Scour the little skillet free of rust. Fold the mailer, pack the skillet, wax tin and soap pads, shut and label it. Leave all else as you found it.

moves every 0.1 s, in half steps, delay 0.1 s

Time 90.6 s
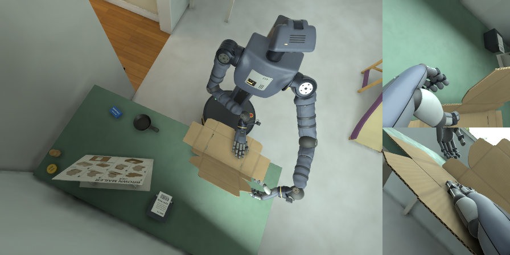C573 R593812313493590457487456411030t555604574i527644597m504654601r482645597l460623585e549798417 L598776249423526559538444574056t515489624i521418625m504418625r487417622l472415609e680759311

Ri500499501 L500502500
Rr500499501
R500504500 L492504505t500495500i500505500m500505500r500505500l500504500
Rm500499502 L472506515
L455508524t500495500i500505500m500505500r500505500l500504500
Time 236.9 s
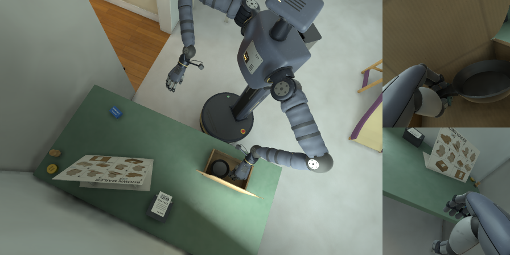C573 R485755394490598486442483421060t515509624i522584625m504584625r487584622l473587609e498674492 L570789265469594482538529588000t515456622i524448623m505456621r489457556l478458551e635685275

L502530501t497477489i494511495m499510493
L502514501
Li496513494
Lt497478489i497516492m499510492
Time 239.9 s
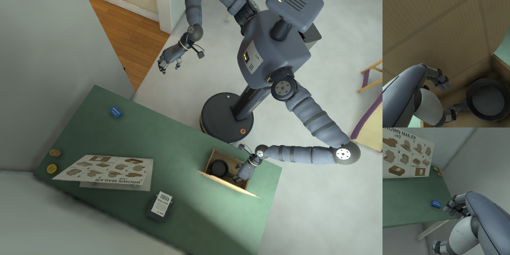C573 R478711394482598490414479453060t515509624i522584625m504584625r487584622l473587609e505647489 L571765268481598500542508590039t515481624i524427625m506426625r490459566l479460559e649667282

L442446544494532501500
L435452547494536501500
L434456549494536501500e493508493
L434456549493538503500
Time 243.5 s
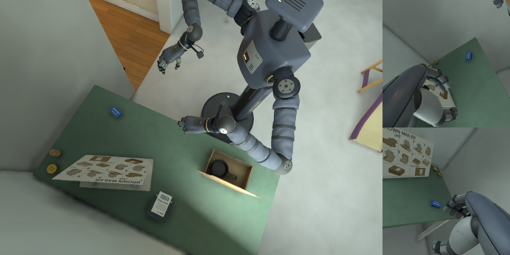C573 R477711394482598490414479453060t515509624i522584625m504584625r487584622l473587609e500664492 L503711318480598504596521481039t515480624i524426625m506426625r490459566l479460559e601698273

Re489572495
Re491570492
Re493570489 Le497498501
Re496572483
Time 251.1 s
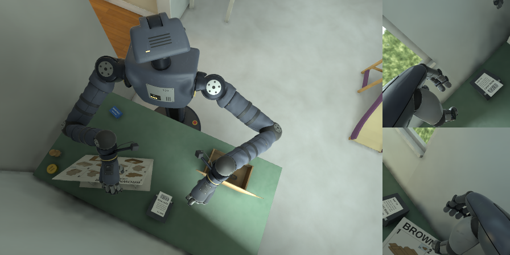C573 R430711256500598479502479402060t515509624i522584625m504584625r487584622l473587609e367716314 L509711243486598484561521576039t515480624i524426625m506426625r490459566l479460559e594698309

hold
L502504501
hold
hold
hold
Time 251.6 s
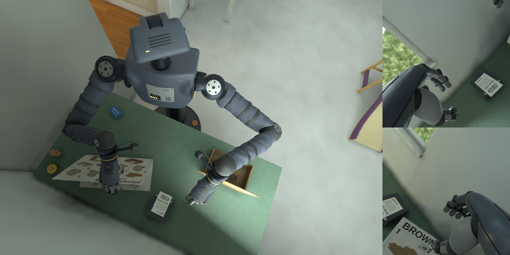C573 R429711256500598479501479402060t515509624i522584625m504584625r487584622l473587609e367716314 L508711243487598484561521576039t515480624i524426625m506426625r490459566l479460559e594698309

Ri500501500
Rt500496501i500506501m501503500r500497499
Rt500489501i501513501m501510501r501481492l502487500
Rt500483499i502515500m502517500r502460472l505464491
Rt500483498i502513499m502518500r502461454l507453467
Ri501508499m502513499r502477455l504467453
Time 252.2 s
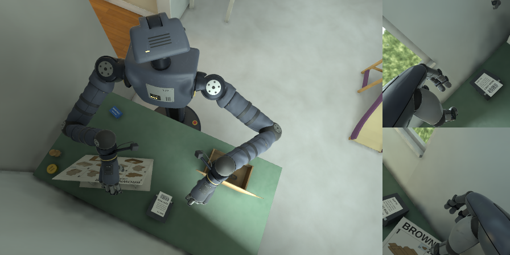C573 R429711256500598479501479402081t515499625i522596626m505593626r488563612l475571609e367716314 L508711243487598484561521576039t515480624i524426625m506426625r490459566l479460559e594698309

Ri501506499
Ri500503499l500500484
Rr500501497l500502495
R482502506t500506502i500495501m500493500r500500498l500501497
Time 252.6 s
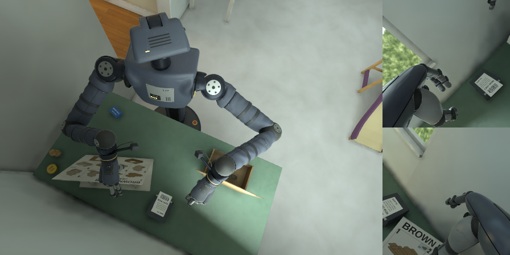C573 R429711256500598479501479402096t515488623i524605625m507606625r490540568l479538563e367716314 L508711243487598484561521576039t515480624i524426625m506426625r490459566l479460559e594698309

R442504518t500511502m500489500r500500499
R407506529t500510501i500497500m500495500
R393506535t500504500m500495500
R393506535503500499500t500501499i500503498
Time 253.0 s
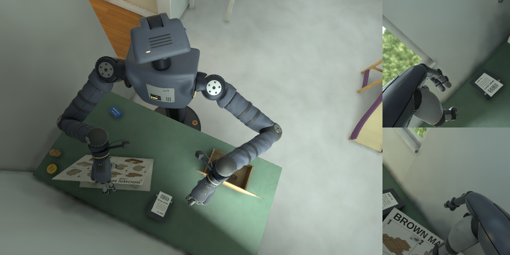C573 R418711259500598479501479402084t515497625i523596627m507598625r490540566l478539560e359716323 L509711243486598484561521576039t515480624i524426625m506426625r490459566l479460559e594698309

R396506531i500504498
R397506530t500506501i500505499m500498500r500500499l501500499
R396508531t499500500i501507498m499500500r500501500l501500500
R394508533t500499500i501503498m499500500r500501500
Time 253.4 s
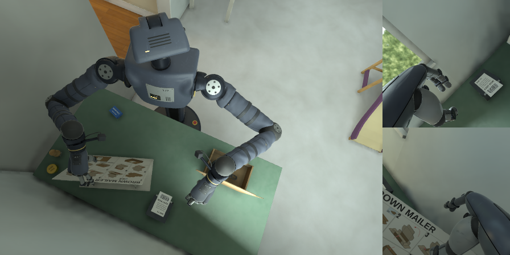C573 R395712266501598481501481402081t515499624i523596627m507595625r490540566l478539560e344713346 L509711243486598484561521576039t515480624i524426625m506426625r490459566l479460559e594698309

R393506535503500499500i501501499m500501500r500500501
R405506531i500501499e470406609
R432504521i500503498e482412581
R454502514i500504498e494450551
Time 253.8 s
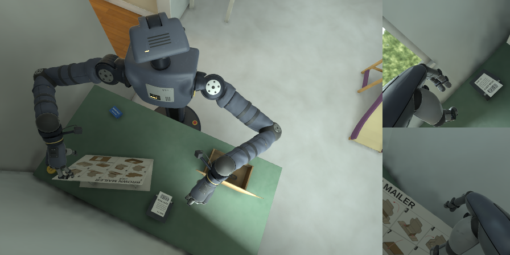C573 R373713273501598482501482402082t515499624i524595627m506596625r490540566l479539560e335698372 L508711243487598484561521576039t515480624i524426625m506426625r490459566l479460559e594698309

R460502511t500502500i500507498m500499500e503504525
R459506512t500511501i500504499m500495500r500500498l500500498
R453506515t500519501i500499500m500491500r500500497l500500497
R428506521502500501500t500519501i500495501m500491500r500500497l501500497
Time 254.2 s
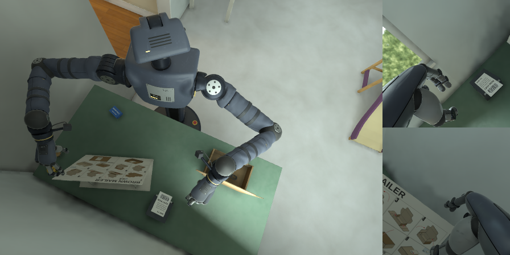C573 R363713275501598482502482402079t515501625i523597627m506594625r490540566l479539560e335697379 L509711243486598484561521576039t515480624i524426625m506426625r490459566l479460559e594698309

R408512527t500491499i501500498m500504500r500500501l500500501
R401520526503500502500t500484499
R404530518504498500500
R407540510504496500500i500502499
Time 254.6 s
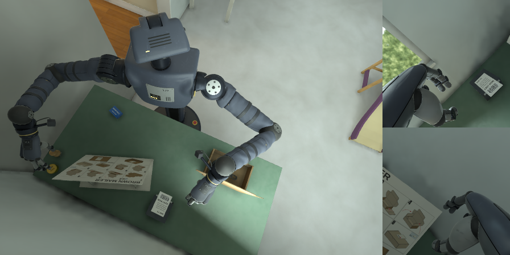C573 R345716280501598483502483402073t515505625i524593627m506593625r490540565l479539559e339710383 L508711243486598484561521576039t515480624i524426625m506426625r490459566l479460559e594698309

R411552503506496501500
R415564496506496501500
R418570491506496501500
R420574488508494503500
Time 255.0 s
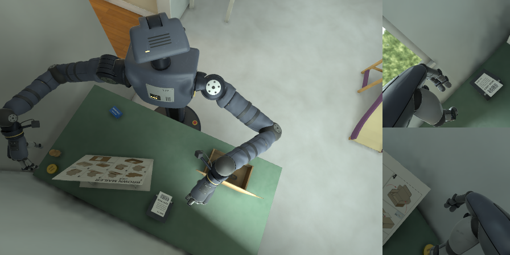C573 R325726281501599487505487401081t515499625i524595626m506595625r490540566l479539559e340712382 L508711243487598484561521576039t515480624i524426625m506426625r490459566l479460559e594698309

R423576487508494503500
R433580487506496501500
R445588482506498501500
R461596480508498503500
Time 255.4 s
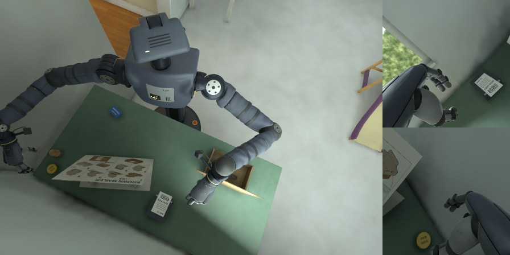C573 R309743279501600492509492401081t515499625i524595626m506595625r490540566l479539559e339711375 L508711243487598484561521576039t515480624i524426625m506426625r490459566l479460559e594698309

R473602479508498503500
R482606477508500503500
R486598477506500501500
R493558484503500502500
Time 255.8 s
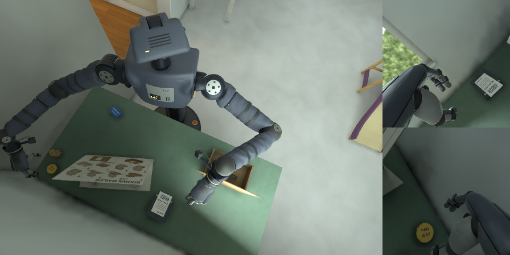C573 R302764275501600499510498401081t515499625i524595626m506595625r490540566l479539559e342718363 L508711243487598484561521576039t515480624i524426625m506426625r490459566l479460559e594698309

R499520494
hold
hold
hold
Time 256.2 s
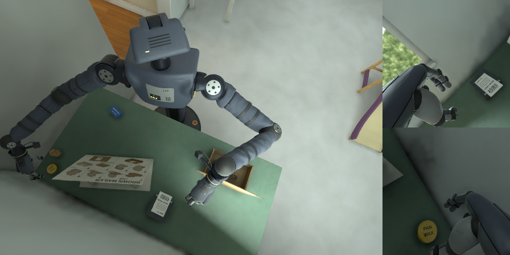C573 R301772273500600500511500401081t515499625i524595626m506595625r490540566l479539559e344720358 L508711243487598484561521576039t515480624i524426625m506426625r490459566l479460559e594698309

hold
R501500498
hold
hold
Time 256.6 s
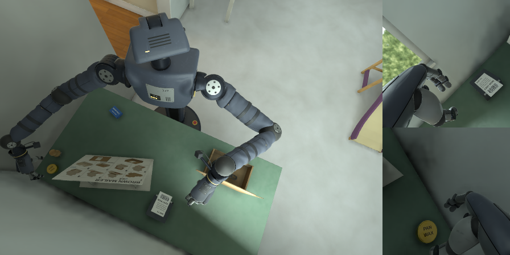C573 R301771273500600500511500401081t515499625i524595626m506595625r490540566l479539559e344720358 L508711243487598484561521576039t515480624i524426625m506426625r490459566l479460559e594698309

hold
hold
R500540500t500504500i500496500m500495500
R500576500t500511500i500489500m500488500
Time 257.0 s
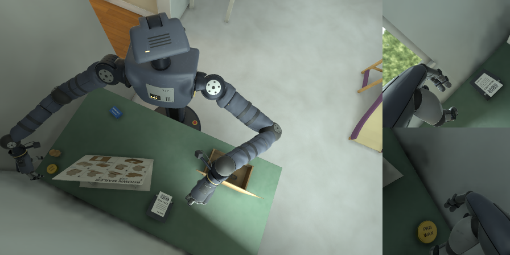C573 R301772273500600500510500401081t515499625i524595626m506595625r490540566l479539559e344720358 L508711243487598484561521576039t515480624i524426625m506426625r490459566l479460559e594698309

R500588500t500511500i500489500m500488500
R500580500t500511500i500489500m500488500
R500570500t500510500i500489500m500488500
R500554500t500510500i500489500m500495500
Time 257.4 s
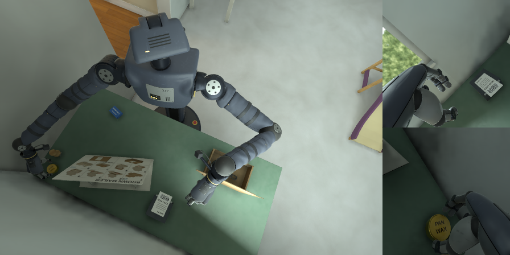C573 R301790273500600500511500401055t515511625i524582626m506580625r490540566l479539559e348725353 L508711243487598484561521576039t515480624i524426625m506426625r490459566l479460559e594698309

R500532500t500508500i500495500m500500499
Rt500504499m500496499
Rt501516498i499492499m500490498r500500498l500500498
Rt502526495i498487498m500484497r500500497l501500497
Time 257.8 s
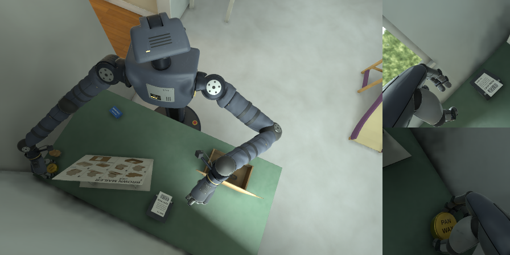C573 R301795273500600500511500401051t515512625i524578626m506579625r490540566l479539559e350726348 L509711243487598484561521576039t515480624i524426625m506426625r490459566l479460559e594698309

Rt502529494i498486497m500484496
Rt502531493i498485497m499483496r500500497l501501497
Rr500500497
Rl500500498
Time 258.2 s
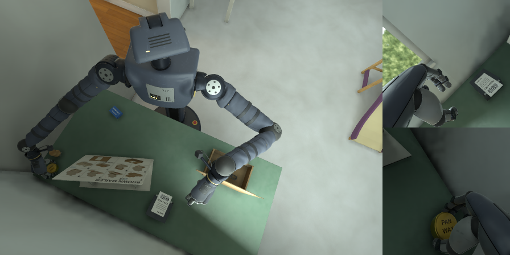C573 R301795273500600500511500401049t516513624i524576626m506578625r490540562l479540556e350727348 L509711243487598484561521576039t515480624i524426625m506426625r490459566l479460559e594698309

Rr500500497l500500498
hold
R500496500t501530494r500501497l500501498
R500488500
R498466499
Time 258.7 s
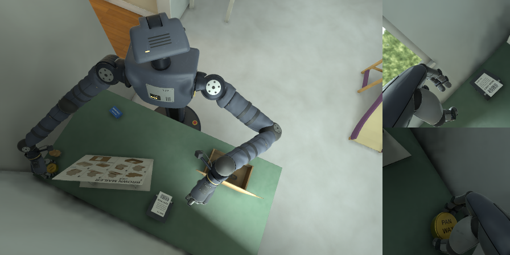C573 R301795273500600500510500401049t516513624i523576626m505578625r490540558l479540553e350727349 L508711243487598484561521576039t515480624i524426625m506426625r490459566l479460559e594698309

R500448500t501530493r500501499l500501499
R499438502
R500438500
R498436499t500530493r499501499l500501499
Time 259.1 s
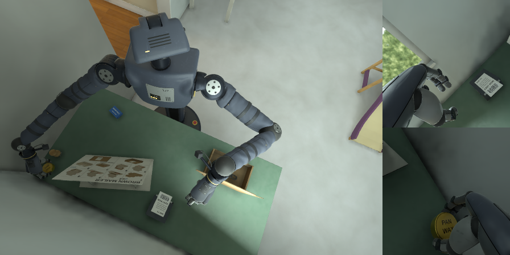C573 R301784273500600500510500401049t516513624i523576626m505578625r490541557l478541552e347725354 L508711243487598484561521576039t515480624i524426625m506426625r490459566l479460559e594698309

R500442500e480472521
R500466500
R500488500
R500500500
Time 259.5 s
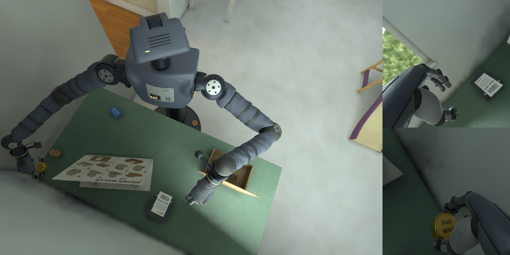C573 R301773273500600500510500401049t515513624i523576626m505578625r490542556l478542551e344720358 L508711243487598484561521576039t515480624i524426625m506426625r490459566l479460559e594698309

hold
R502496501
R506460509498500499500
R511420516
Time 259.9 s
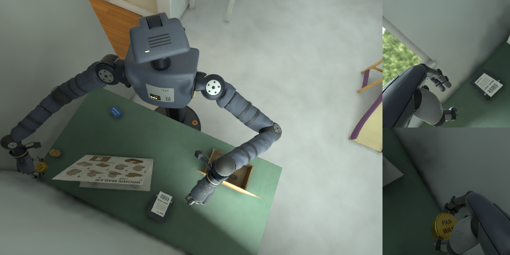C573 R301772273500600500511500401049t515513624i523576626m505578625r490542556l478542551e344720358 L508711243487598484561521576039t515480624i524426625m506426625r490459566l479460559e594698309

R516404519497500501500
R521404520496500500500
R526408519
R537414516497500498500
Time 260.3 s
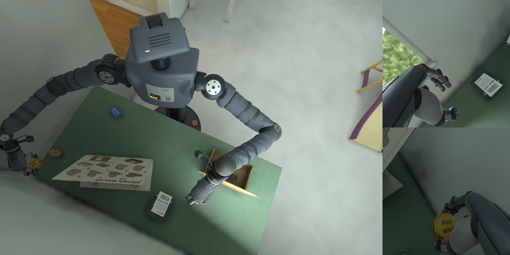C573 R304753276500600497510498401049t515513624i523576626m505578625r490542556l478542551e340713368 L508711243487598484561521576039t515480624i524426625m506426625r490459566l479460559e594698309

R550420515497500498500
R559424515497500498500
R566426515497500498500
R569430515496500500500
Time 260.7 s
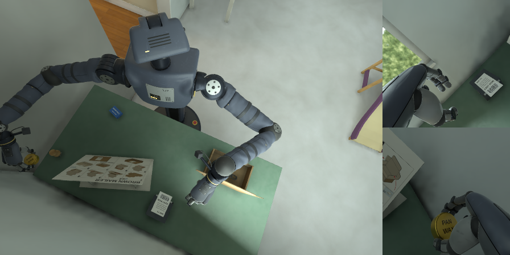C573 R314734280500600495510495401049t515513624i523576626m505578625r490542556l478542551e337706378 L508711243487598484561521576039t515480624i524426625m506426625r490459566l479460559e594698309

R573436512
R576444507498500499500
R580454500
R585464496498498499500
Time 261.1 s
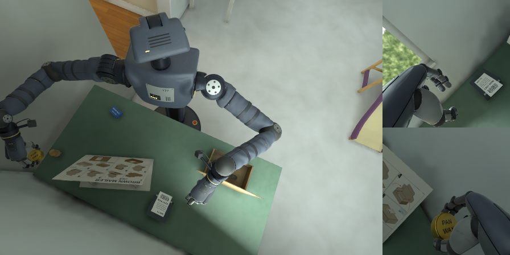C573 R330720282500600492510492401049t515513624i523576626m505578625r490542556l478542551e337705382 L508711243487598484561521576039t515480624i524426625m506426625r490459566l479460559e594698309

R591476491
R594484485
R596492482
R597494480e483392497
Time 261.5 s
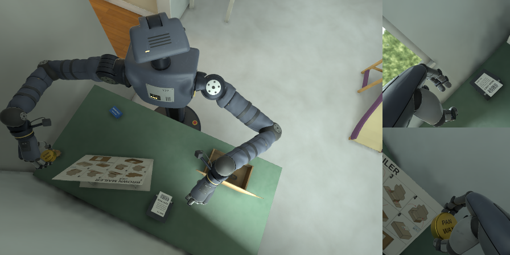C573 R350714280500600492511492401049t515513624i523576626m505578625r490542556l478542551e336700380 L508711243487598484561521576039t515480624i524426625m506426625r490459566l479460559e594698309

R592496482e490340496
R588496484e506326483
R594498481
R598496479
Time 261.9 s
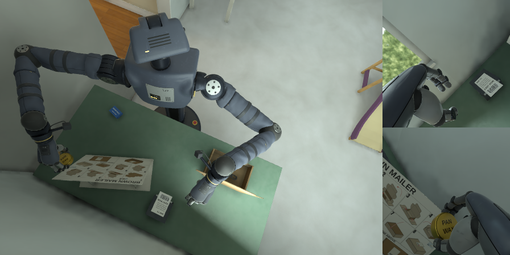C573 R370712277500600492510492401049t515513624i523576626m505578625r490542556l478542551e334670378 L508711243487598484561521576039t515480624i524426625m506426625r490459566l479460559e594698308

R599498477
R601498478
R601496478
R601494478
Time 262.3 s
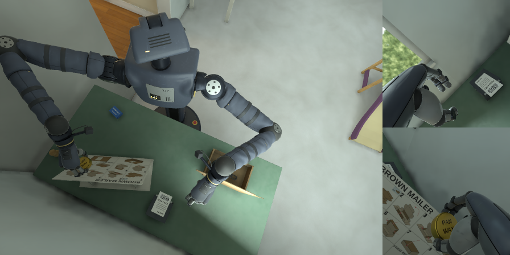C573 R391712273500600492511492401049t515513624i523576626m505578625r490542556l478542551e342645364 L508711243487598484561521576039t515480624i524426625m506426625r490459566l479460559e594698309

R573498484
R532502494
hold
hold
